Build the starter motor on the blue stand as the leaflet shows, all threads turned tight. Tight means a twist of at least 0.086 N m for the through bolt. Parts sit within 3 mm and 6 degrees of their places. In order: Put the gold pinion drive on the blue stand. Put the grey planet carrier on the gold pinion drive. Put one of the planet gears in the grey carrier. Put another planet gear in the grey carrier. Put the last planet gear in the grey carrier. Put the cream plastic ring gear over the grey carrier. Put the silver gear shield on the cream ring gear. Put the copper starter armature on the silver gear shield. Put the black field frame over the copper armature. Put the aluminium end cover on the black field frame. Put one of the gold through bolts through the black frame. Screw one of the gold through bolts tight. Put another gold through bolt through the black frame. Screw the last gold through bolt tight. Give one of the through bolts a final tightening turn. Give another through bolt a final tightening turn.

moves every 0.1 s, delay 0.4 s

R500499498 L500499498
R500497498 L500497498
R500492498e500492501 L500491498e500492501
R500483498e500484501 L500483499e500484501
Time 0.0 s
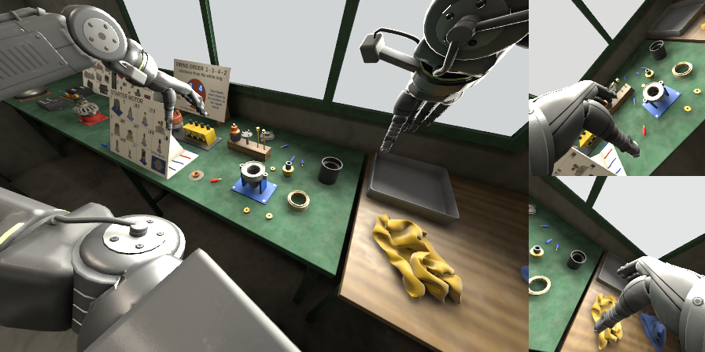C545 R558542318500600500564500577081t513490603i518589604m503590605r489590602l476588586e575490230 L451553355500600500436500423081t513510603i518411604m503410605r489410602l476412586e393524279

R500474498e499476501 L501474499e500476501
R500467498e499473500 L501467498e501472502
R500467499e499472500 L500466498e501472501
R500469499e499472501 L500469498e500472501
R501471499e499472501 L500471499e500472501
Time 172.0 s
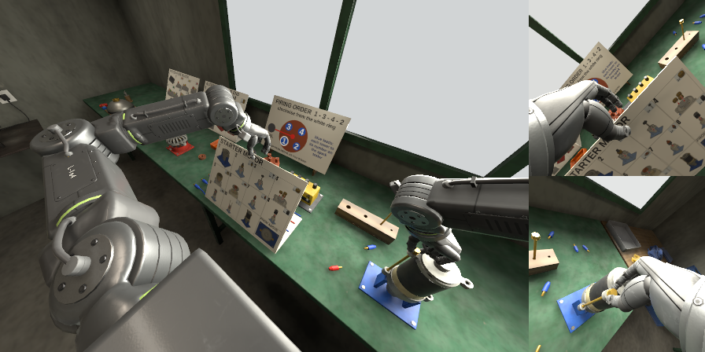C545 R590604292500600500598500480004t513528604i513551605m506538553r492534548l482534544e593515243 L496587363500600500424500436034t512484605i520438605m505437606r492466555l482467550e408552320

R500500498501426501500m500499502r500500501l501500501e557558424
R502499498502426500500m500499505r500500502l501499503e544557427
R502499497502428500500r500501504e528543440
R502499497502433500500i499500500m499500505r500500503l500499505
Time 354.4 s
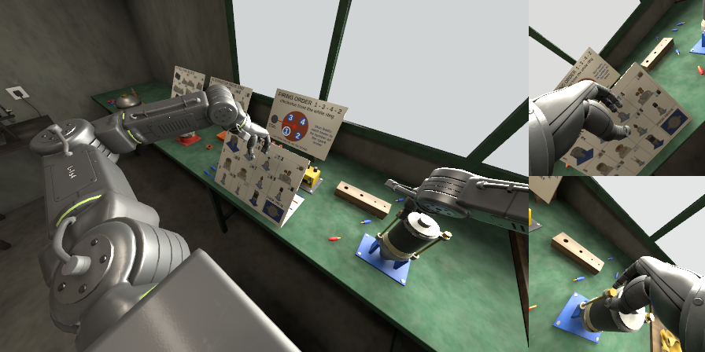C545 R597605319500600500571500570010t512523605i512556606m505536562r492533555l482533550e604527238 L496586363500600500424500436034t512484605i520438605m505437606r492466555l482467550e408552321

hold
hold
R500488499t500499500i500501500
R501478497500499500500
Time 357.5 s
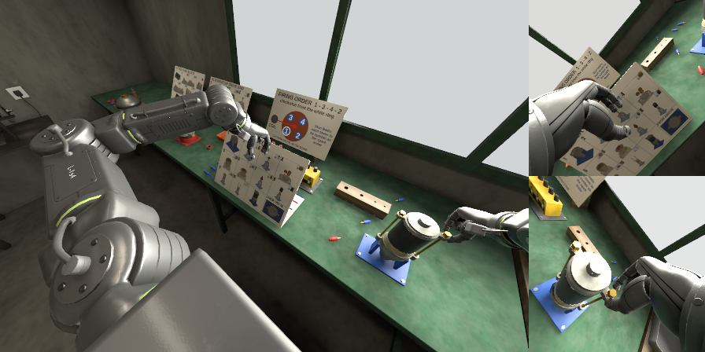C545 R617605303500600500538500592010t513523605i513556606m505536563r492533555l482533550e618536210 L496586363500600500424500436034t512484605i520438605m505437606r492466555l482467550e408552320

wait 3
Rt500506500i501494500
hold
Ri501493500
Rt500506500i501493500
Rt500506498i501493498
Rt502517494i503483493m500500498r500501498l501500498
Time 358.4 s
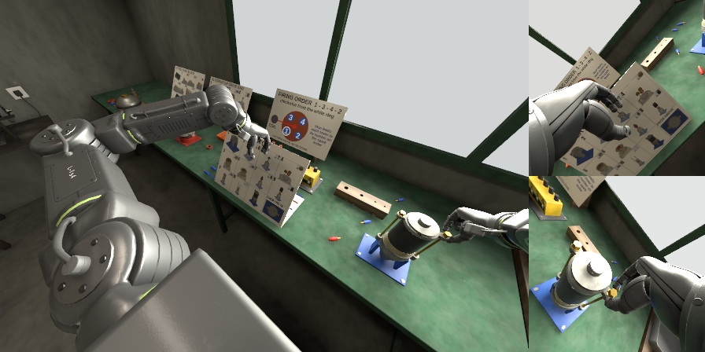C545 R617605303500600500538500592009t513524605i513555606m505536563r492533555l482533550e618537210 L496586363500600500424500436034t512484605i520438605m505437606r492466555l482467550e408552320

Rt503526488i505474486m500500497r500500497
Rt503527487i504473485
R499499498500504500500t503529486i504472485m500500497r500500498l501500498
R500499498500511500500m500500497r500500498
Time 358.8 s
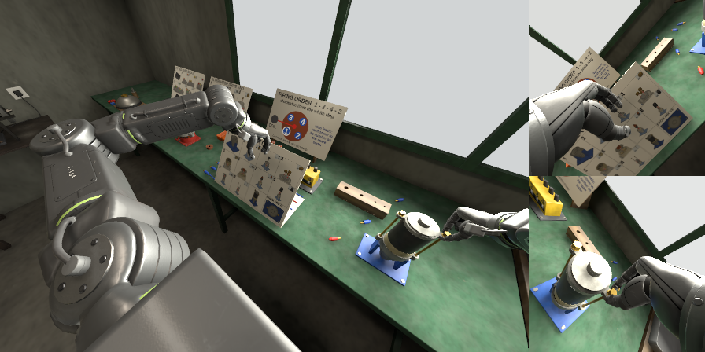C545 R617605303500600500538500592003t513528605i514550607m505536563r492533555l482533550e618537210 L496586363500600500424500436034t512484605i520438605m505437606r492466555l482467550e408552320

R501499498500518500500r500500498l500500498
R501499498500523500500m500500497r500500498l500500498
R501499497500525500500e497497512
R502499497501525500500t506528486m500500497r500500498l500500498
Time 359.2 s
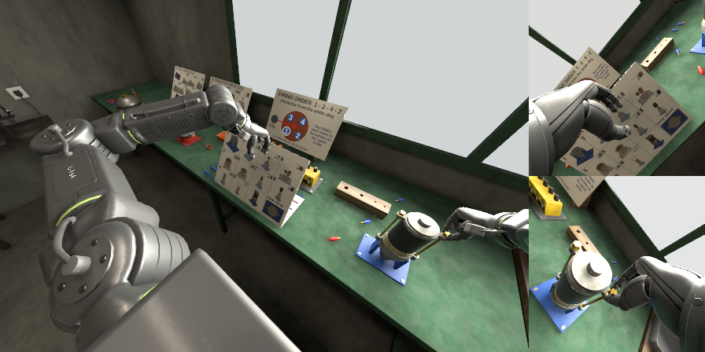C545 R617605303500600500539500592001t513529604i514549606m505537559r492534552l482533548e618537210 L496586363500600500424500436034t512484605i520438605m505437606r492466555l482467550e408552320

R502499496501525500500
R502499496500525500500
R502499495500525500500t508528487m500501498r500501499l500501499e495497517
R502499495500525500500e494496519
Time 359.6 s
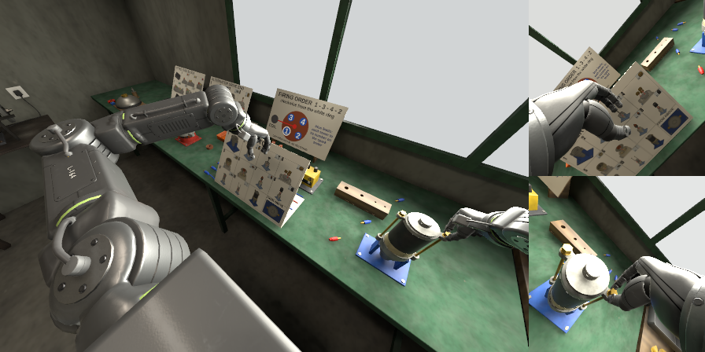C545 R617605302500600500558500581000t511530604i514549606m505537556r492533550l482533545e617536212 L496586363500600500424500436034t512484605i520438605m505437606r492466555l482467550e408552320

R502499494500521499500t510528487
R502499494499514499500
Rt513528486r500501499l500501499
R502499494499503500500
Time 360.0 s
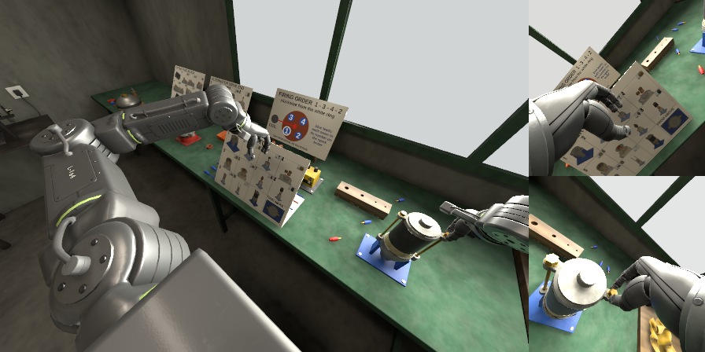C545 R617605302499600500578500563000t508530604i515548606m505537554r492534549l482533544e616536216 L496586363500600500424500436034t512484605i520438605m505437606r492466555l482467550e409552320

hold
hold
Rt511522491i502478489r500501500
Rt504508498i500492497
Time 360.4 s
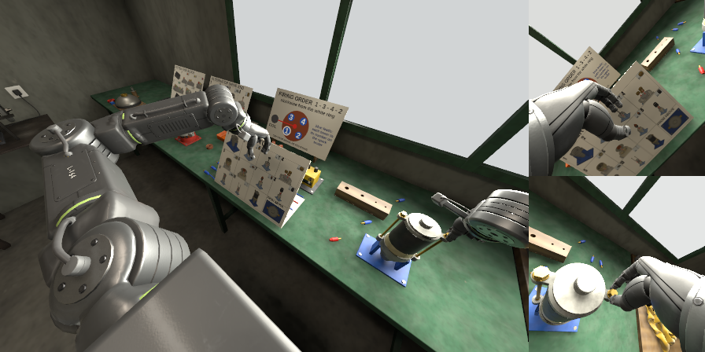C545 R617605302500600500588500548000t507531604i515548606m505538553r492534548l482534543e615535219 L496587362500600499424500436034t512484605i520438605m505437606r492466555l482467550e408552319

Rt499500500i500501500r500499500
Rt499499500i500501500r500499500
Rt498498500i500501500
Rt499496500i500502500
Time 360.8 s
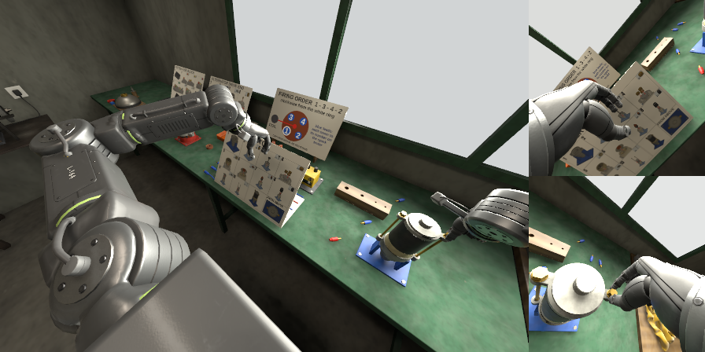C545 R617605302500600500588500547000t508530604i515548606m505538553r492535547l482535542e615535220 L496586362500600500424500436034t512484605i520438605m505437606r492466555l482467550e408552319

Rt501494500i500505500m500500502r500500501l500500501
Rt503495500i499504499m500499505r500499503l500499503
Rt504496500i498503499m500498506l500498505
Rm500499506r500499506l500499503
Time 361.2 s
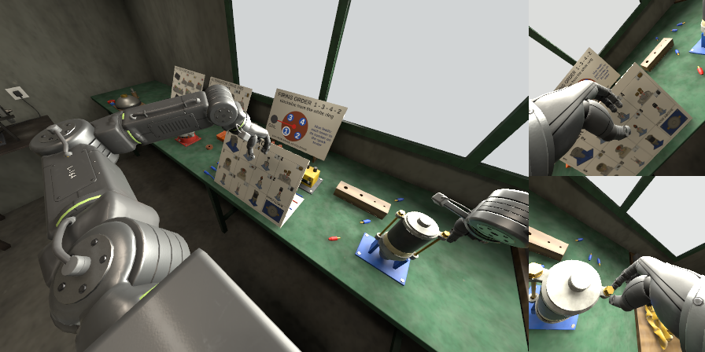C545 R618605301500600500589500547002t508530604i515551606m505538553r492535547l482535542e615535221 L496586363500600500424500436034t512484605i520438605m505437606r492466555l482467550e408552321

R500499498500499500500t502500500m500500505
R499500501500492500500i499500500m500500502l501499502
R498500503500484500500m500500502r499500502l501499503
R498500503500475500500
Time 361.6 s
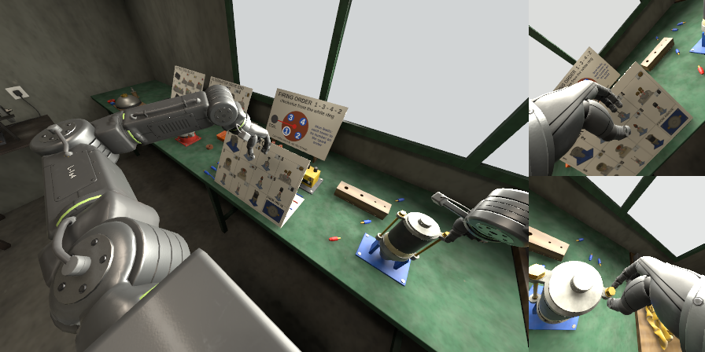C545 R618605301500600500588500547009t510524604i514555605m505537557r492534550l482534545e615535220 L496586363500600500424500436034t512484605i520438605m505437606r492466555l482467550e408552320

R499499501501468500500
R500499499501464500500m500501501l500500501e506502477
R500499498501465500500
R500499498500474500500
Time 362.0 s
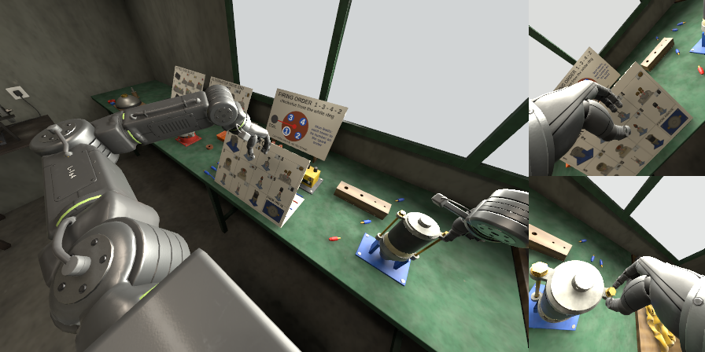C545 R617605302500600499585500552009t512524604i513556605m506536561r492533554l482533548e615535220 L496586363500600500424500436034t512484605i520438605m505437606r492466555l482467550e408552320

R500499498500485501500
hold
hold
hold
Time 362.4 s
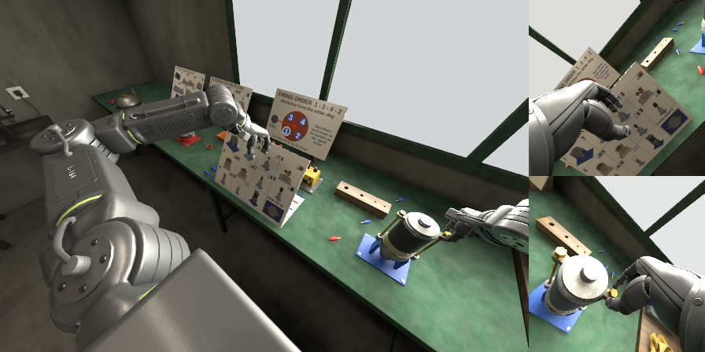C545 R617605303500600500561500579010t512524604i513555605m506537562r491533555l482532550e617536213 L496586363500600500424500436034t512484605i520438605m505437606r492466555l482467550e408552320

hold
Rt501502500i500498500
Rt500504500i500496500
Ri500496500
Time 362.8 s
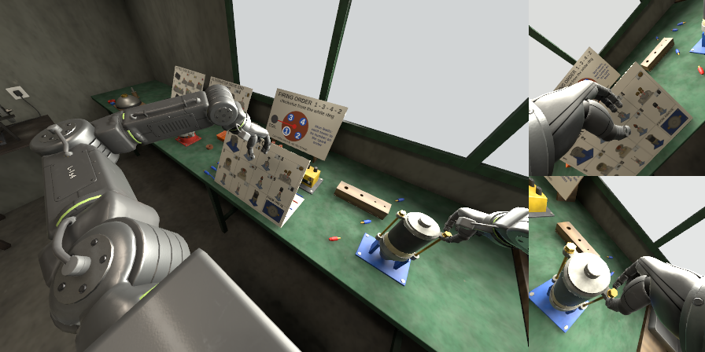C545 R617605303500600500550501587010t512524604i513555605m506537562r491533555l482532550e617536211 L496586363500600500424500436034t512484605i520438605m505437606r492466555l482467550e408552320

Rt500503500i500496500
Rt500503500i500496500
Rt500503500
Rt501503499i501495498
Rt502513495i503485494m500500498r500501498l500501499
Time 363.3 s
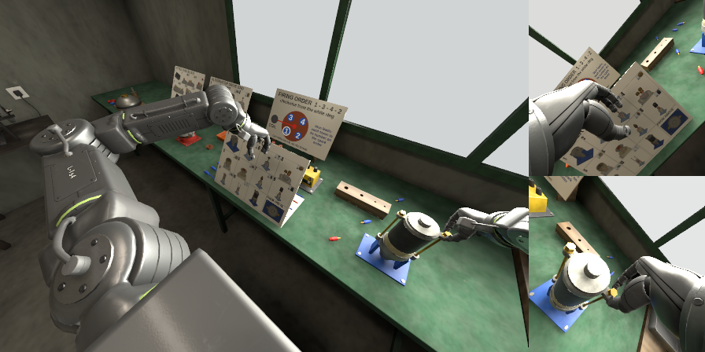C545 R617605303500600500550501587004t512527604i513552605m506537563r491533555l482532550e617536211 L496586363500600500424500436034t512484605i520438605m505437606r492466555l482467550e408552320

Rt503523490i505477489m500500497r500500497l501500498
Rt503525488i505474487
R499499499501501500500m500500497r500500498l501500498
R500499499501508499500m500500497r500500498l501500498
R500499498500515499500r500500498
R501499498500521500500m500500497r500500498l500500498
R501499498500524500500
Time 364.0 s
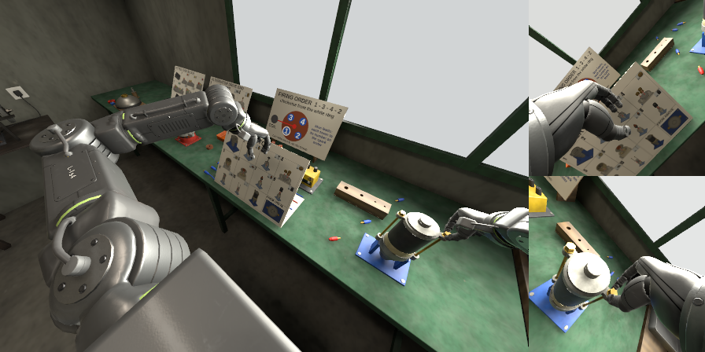C545 R617605303500600500550501587001t512530604i513549605m506537560r491533553l482533548e617536211 L496586363500600500424500436034t512484605i520438605m505437606r492466555l482467550e408552320

R501499497500525500500m500500498r500500498l500500498e495496517
R501499496500525500500t506525489m500500498r500501498l500501498
R501499496500525500500
R501499495500525500500
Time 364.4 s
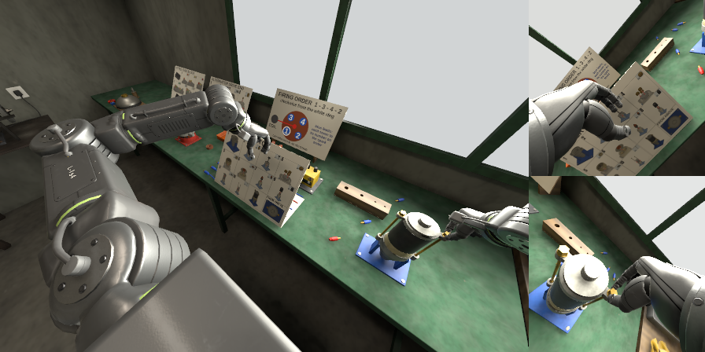C545 R617605302500600500563500578001t511530603i514549605m506537556r492533551l482533546e617536213 L496586363500600500424500436034t512484605i520438605m505437606r492466555l482467550e408552320

R501499495500525500500i504476488m500501498r500501499l500501499
R501499494500524500500t510525489
R501499494500518499500
hold
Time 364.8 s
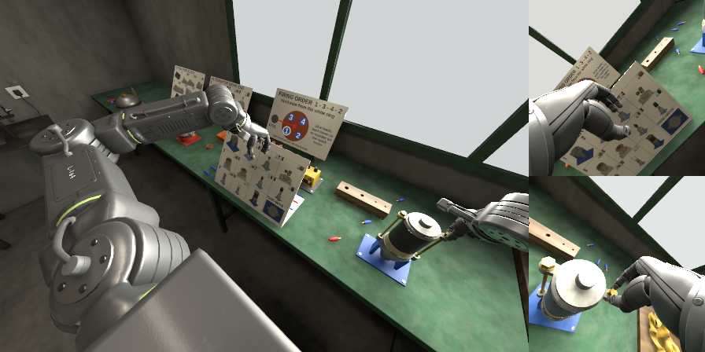C545 R617605302500600500582500558000t509530603i514549605m506537554r492534548l482534544e616535217 L496586363500600500424500436034t512484605i520438605m505437606r492466555l482467550e408552320

Rt512525488r500501499
hold
hold
Rt510519492i502481491
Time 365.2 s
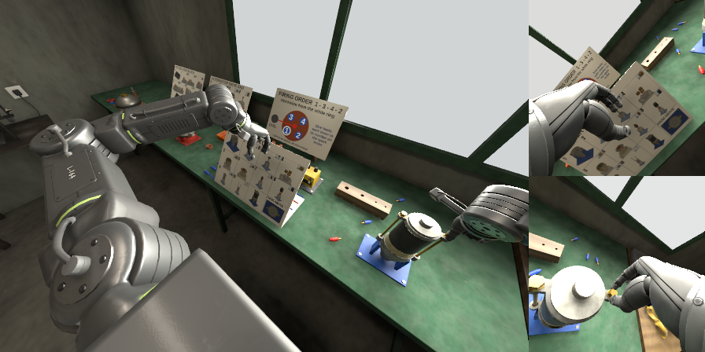C545 R617605302500600501593500537000t507530603i515548605m506538553r492535548l482535543e614535221 L496586362500600499424500436034t512484605i520438605m505437606r492466555l482467550e408552319

Rt503507498i500493498
Rt499500500i500501500
Rt497498500
Rt498495500i501503500
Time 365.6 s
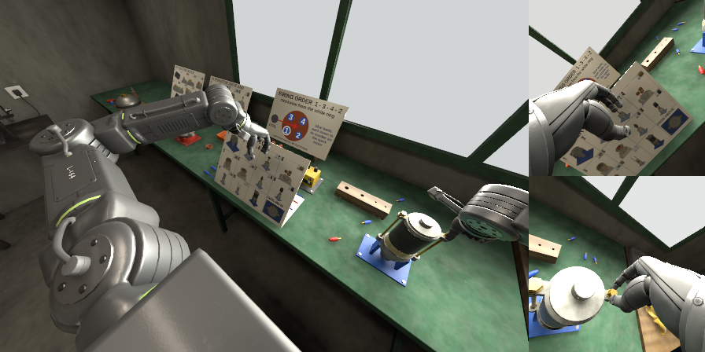C545 R617605302501600501594499535001t508530603i515549605m506538553r492536547l482535543e614535222 L496586362500600500424500436034t512484605i520438605m505437606r492466555l482467550e408552319

Rt499495500i500503500
Rt499496500i500504500
hold
R500499498500499501500t501497500i500501500m500500502r500499501l500500501
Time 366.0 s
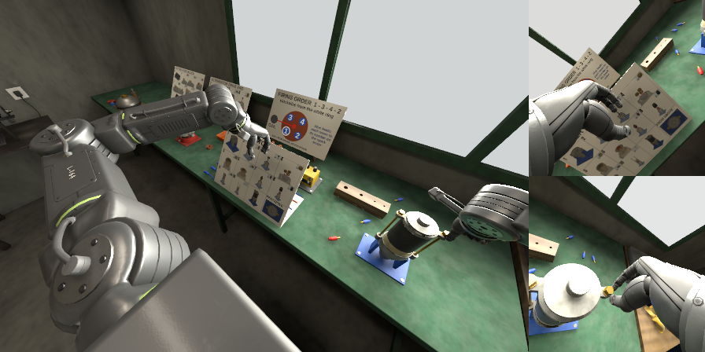C545 R618605302501600501594499535001t508530603i515550605m506538552r492536547l482535543e614535224 L496586363500600500424500436034t512484605i520438605m505437606r492466555l482467550e408552321

R500499500500492501500t503498501i499501500m500499505l501498502
R499499503500484500500t504498501i498501500r500499505l500499504e502499493
R499500503500475500500m500500505r500499504l500499503
R499500501500468500500t503499501m499500505
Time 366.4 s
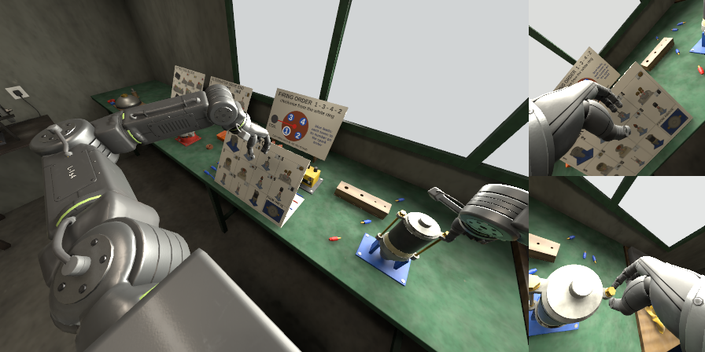C545 R618605301501600500594499535007t507526603i515554605m506538552r492536547l482535543e614535223 L496586363500600500424500436034t512484605i520438605m505437606r492466555l482467550e408552320

R499500499500464500500m500500502r500500502l501500504
R500499498500465500500m500500502r500500502e507503476
R501499498501474500500m500500501
Rr500500502l500500501
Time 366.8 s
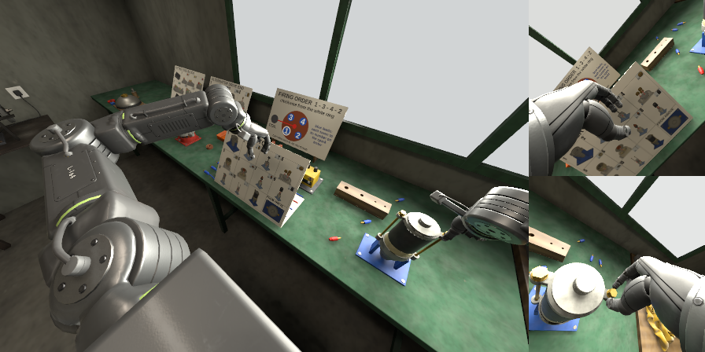C545 R617605303500600500586500551010t511524604i513555605m506537558r492534551l482533546e615535221 L496586363500600500424500436034t512484605i520438605m505437606r492466555l482467550e408552320

Rm500500501
R500500499500498500500m500500501r500500502
hold
hold
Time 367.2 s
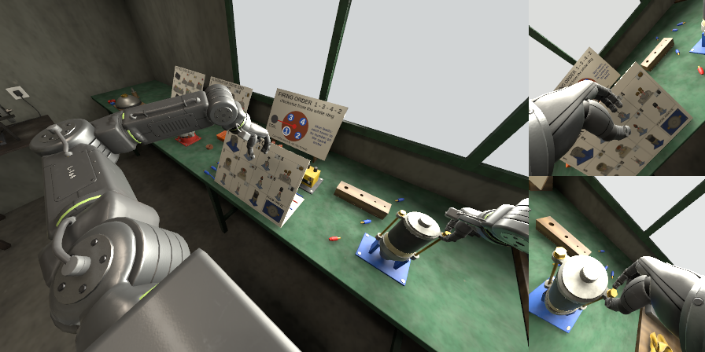C545 R617605303500600500563500578010t513523605i513555605m505537561r492534553l482533550e617536214 L496586363500600500424500436034t512484605i520438605m505437606r492466555l482467550e408552321

hold
Rt500504500i500498500
Rt500506500i500496500
hold
Rt500505500i500496500
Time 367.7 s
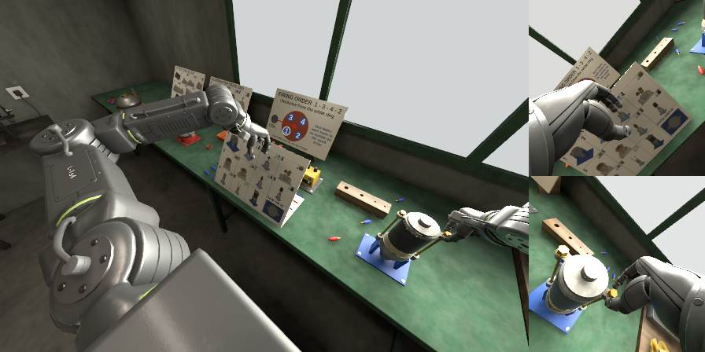C545 R617605303500600500560500580010t513523605i513555605m505537562r492534556l482533550e617536213 L496586363500600500424500436034t512484605i520438605m505437606r492466555l482467550e408552320

Rt500500499i500496500
Ri500496500
Rt501509497i501494498
Rt502521493i503484493m500500498r500500498l500500498
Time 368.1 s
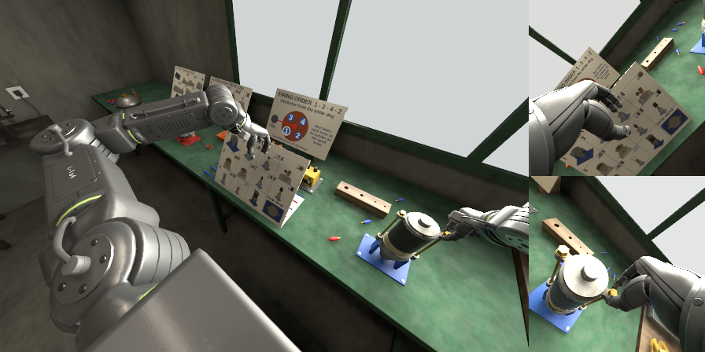C545 R617605303500600500560500580005t513527605i513552605m505537562r492534556l482533550e617536213 L496586363500600500424500436034t512484605i520438605m505437606r492466555l482467550e408552320

R499499498t504531486i505475486m500500497
Rt504531485i506474485r500500497l501500498
R500499499500501500500m500500497l501500498
R500499499500508500500r500500498
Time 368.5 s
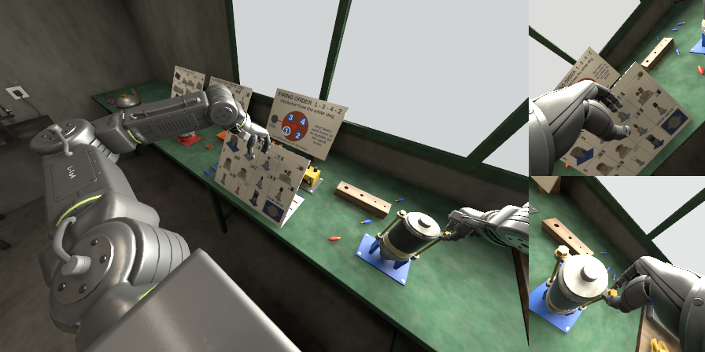C545 R617605303500600500560500580003t513528604i513549605m505537562r492534556l482533550e617536213 L496586363500600500424500436034t512484605i520438605m505437606r492466555l482467550e408552320

R500499498500515500500m500500497r500500498l500500498
R500499497501521500500r500500498l500500498e496496514
R501499497500524500500
R501499497500525500500t506530485m500500498r500500498l500500498
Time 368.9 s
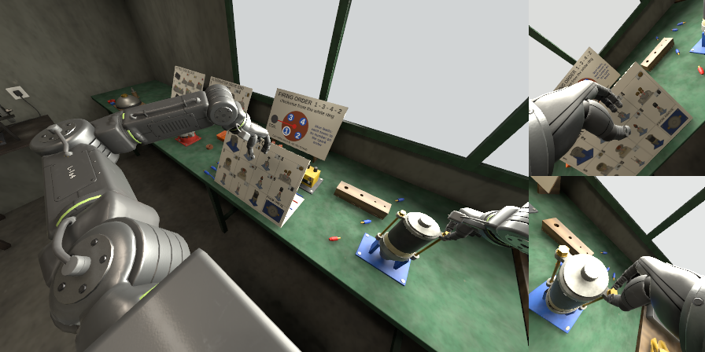C545 R617605303500600500561500579001t512530604i513549605m506537558r492534553l483533547e617536213 L496586363500600500424500436034t512484605i520438605m505437606r492466555l482467550e408552320

R501499496500525500500
R501499495500525500500
R501499495500526500500t509530485m500500498r500501498l500501499
R501499494500526500500e491493520
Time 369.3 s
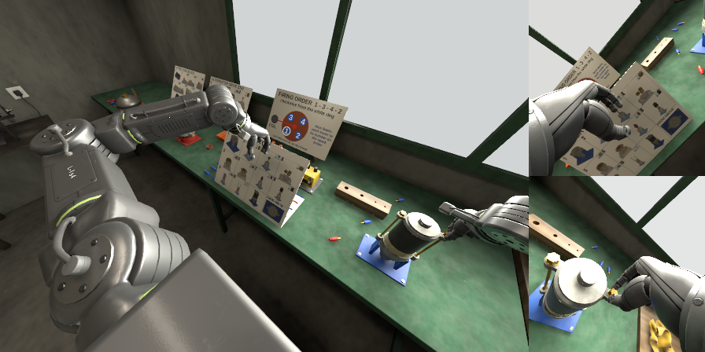C545 R617605302500600500577500564001t510530604i513549605m506537556r492534550l482533545e616535216 L496586363500600500424500436034t512484605i520438605m505437606r492466555l482467550e408552320

R500499493500524500500e488488522
R501498493500518499500t513529485r499501499l500501499
hold
hold
